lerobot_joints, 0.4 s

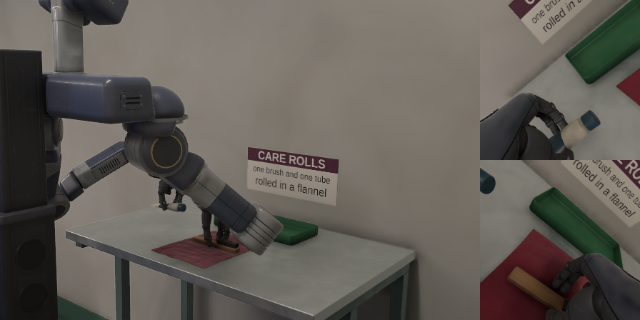R joints 19 51 -82 96 16 -87 68, 492 -10 20, 0 0 -100, 100 0 0, 30, tips 15 24 125, 24 69 126, 6 70 126, -10 41 64, -22 39 59. L joints 48 42 -59 102 26 -85 23, 536 221 74, 0 0 -100, -100 1 0, 27, tips 14 -24 124, 23 -66 125, 6 -67 125, -10 -43 56, -22 -42 51. Torso joints 533. Base. Camera -655 -1017 521, 77 62 -17, 63 -78 2
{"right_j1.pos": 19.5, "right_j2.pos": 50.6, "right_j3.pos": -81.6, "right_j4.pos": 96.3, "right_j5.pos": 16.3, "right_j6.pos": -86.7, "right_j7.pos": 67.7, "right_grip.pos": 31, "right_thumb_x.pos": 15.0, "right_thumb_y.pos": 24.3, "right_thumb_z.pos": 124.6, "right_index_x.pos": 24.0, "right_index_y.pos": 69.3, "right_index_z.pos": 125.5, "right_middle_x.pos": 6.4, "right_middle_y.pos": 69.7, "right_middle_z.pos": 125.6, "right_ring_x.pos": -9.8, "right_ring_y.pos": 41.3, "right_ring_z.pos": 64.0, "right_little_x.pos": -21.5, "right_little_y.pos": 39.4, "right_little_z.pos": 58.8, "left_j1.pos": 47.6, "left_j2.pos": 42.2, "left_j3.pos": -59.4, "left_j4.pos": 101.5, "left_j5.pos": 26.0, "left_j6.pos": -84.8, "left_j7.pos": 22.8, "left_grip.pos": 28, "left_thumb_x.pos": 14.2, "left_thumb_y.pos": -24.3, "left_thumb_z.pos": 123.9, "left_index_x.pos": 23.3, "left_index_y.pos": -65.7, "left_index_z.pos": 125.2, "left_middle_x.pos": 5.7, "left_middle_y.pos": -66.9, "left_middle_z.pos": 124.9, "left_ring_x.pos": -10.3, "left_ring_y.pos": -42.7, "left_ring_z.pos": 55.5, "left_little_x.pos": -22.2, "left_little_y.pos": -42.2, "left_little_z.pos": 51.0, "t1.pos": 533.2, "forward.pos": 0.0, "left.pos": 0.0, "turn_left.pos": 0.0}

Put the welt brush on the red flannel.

{"right_j1.pos": 20.9, "right_j2.pos": 53.2, "right_j3.pos": -79.3, "right_j4.pos": 99.5, "right_j5.pos": 20.0, "right_j6.pos": -89.1, "right_j7.pos": 64.5, "right_grip.pos": 32, "right_thumb_x.pos": 15.2, "right_thumb_y.pos": 24.4, "right_thumb_z.pos": 124.6, "right_index_x.pos": 23.9, "right_index_y.pos": 68.8, "right_index_z.pos": 125.5, "right_middle_x.pos": 6.4, "right_middle_y.pos": 69.8, "right_middle_z.pos": 125.6, "right_ring_x.pos": -9.8, "right_ring_y.pos": 40.5, "right_ring_z.pos": 65.0, "right_little_x.pos": -21.5, "right_little_y.pos": 39.5, "right_little_z.pos": 59.4, "left_j1.pos": 46.5, "left_j2.pos": 42.1, "left_j3.pos": -59.7, "left_j4.pos": 101.6, "left_j5.pos": 25.2, "left_j6.pos": -85.0, "left_j7.pos": 23.9, "left_grip.pos": 13, "left_thumb_x.pos": 14.9, "left_thumb_y.pos": -34.3, "left_thumb_z.pos": 121.9, "left_index_x.pos": 22.9, "left_index_y.pos": -61.9, "left_index_z.pos": 124.3, "left_middle_x.pos": 6.3, "left_middle_y.pos": -61.8, "left_middle_z.pos": 123.4, "left_ring_x.pos": -10.4, "left_ring_y.pos": -42.9, "left_ring_z.pos": 55.2, "left_little_x.pos": -21.8, "left_little_y.pos": -42.3, "left_little_z.pos": 51.2, "t1.pos": 533.5, "forward.pos": -0.2, "left.pos": 0.0, "turn_left.pos": 0.0}
